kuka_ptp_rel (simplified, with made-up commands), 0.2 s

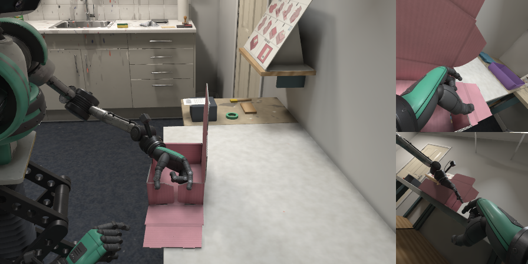R joints -42 -1 23 107 136 -60 -127, 281 -248 784, 78 37 -50, 46 20 87, 43, tips 15 7 125, 15 87 125, 6 43 74, -10 40 66, -21 39 59. L joints 40 22 -64 94 59 -23 55, 440 -172 875, -26 -87 -42, -96 29 0, 47, tips 18 -5 125, 16 -90 125, 6 -43 74, -10 -41 66, -21 -39 60. Torso joints 263. Base. Camera 279 -937 1415, 26 86 -43, 96 -28 1

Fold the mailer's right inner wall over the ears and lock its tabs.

R: PTP_REL {A1 8.41, A2 0.07, A3 -0.49, A4 -14.63, A5 4.51, A6 -8.21, A7 -7.81}
R: GRIP(46.5)
R: SET_thumb({thumb_x 0.0, thumb_y -2.0, thumb_z 0.0})
R: SET_index({index_x -0.1, index_y 2.9, index_z 0.1})
L: PTP_REL {A1 0.09, A2 0.09, A3 0.02, A4 0.20, A5 -0.16, A6 -0.08, A7 0.26}
L: GRIP(48.3)
L: SET_thumb({thumb_x -1.4, thumb_y 1.1, thumb_z -0.7})
SET_torso({t1 -0.9})
